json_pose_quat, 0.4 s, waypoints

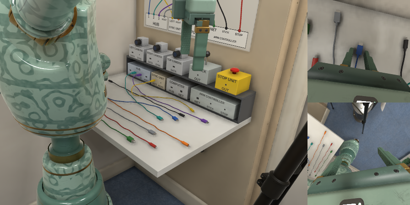R 349 -297 451, 0 0 -100, 0 -100 0, 110. L 42 579 15, -28 41 -87, 83 56 0, 32. Base. Camera 205 -860 611, 11 90 -43, 99 -10 4
{"right": {"position": [0.349, -0.297, 0.451], "rotation": [0.002, 1.000, 0.000, 0.001], "gripper": 0.110}, "left": {"position": [0.042, 0.579, 0.015], "rotation": [0.226, -0.453, -0.854, -0.121], "gripper": 0.032}, "base": [0.000, 0.000, 0.000]}

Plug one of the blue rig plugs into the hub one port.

{"right": {"position": [0.349, -0.298, 0.451]}, "left": {"position": [0.042, 0.580, 0.015], "rotation": [0.226, -0.453, -0.854, -0.122], "gripper": 0.000}}
